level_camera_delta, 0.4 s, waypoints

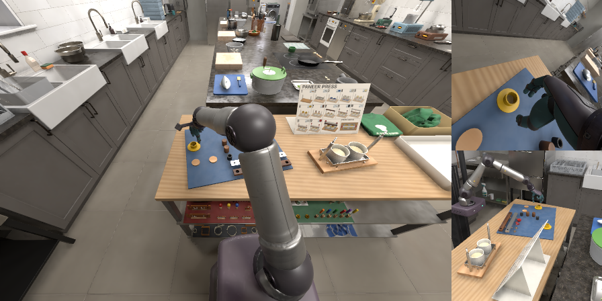R -159 568 606, 1 100 0, -48 0 88, 51, tips 15 14 124, 24 80 125, 6 80 125, -10 41 66, -22 39 59. Base. Head 0 48. Camera 1510, 0 74 67, 100 0 0

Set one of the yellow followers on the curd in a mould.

R470524502501497501499t500499500i500500500m500499500r500500500l500500500 B500500500
